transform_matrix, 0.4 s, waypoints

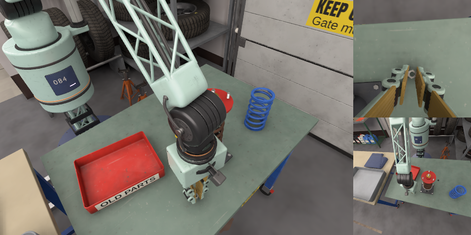R 940 93 39, -1 0 -100, -20 -98 0, 16. Camera 1141 -109 665, -56 43 -71, 66 75 -6
matrix: 0.980 -0.200 -0.006 0.940 -0.200 -0.980 -0.001 0.093 -0.005 0.002 -1.000 0.039; gripper: 0.016

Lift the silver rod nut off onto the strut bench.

matrix: 0.980 -0.200 -0.003 0.940 -0.200 -0.980 0.000 0.093 -0.003 0.001 -1.000 0.024; gripper: 0.030
